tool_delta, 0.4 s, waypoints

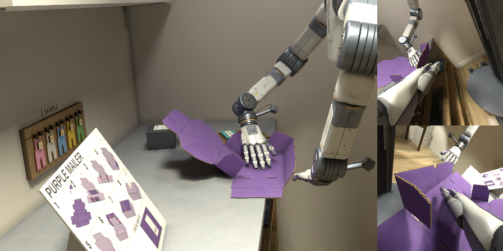R 206 549 1625, 6 100 -4, 6 -4 -100, 30, tips 55 104 74, 26 143 97, 4 154 101, -18 145 98, -40 123 85. L 318 550 1260, 0 97 23, 2 23 -97, 30, tips 55 -104 75, 27 -143 97, 4 -153 102, -18 -145 98, -40 -122 85. Base. Camera 1335, -2 23 97, 100 8 0

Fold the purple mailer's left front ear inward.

R500497505504501500485t500500500i500500500m499488512r500500500l500499501 L492498500500500500499t500500500i500500500m500500500r500500500 B500500500
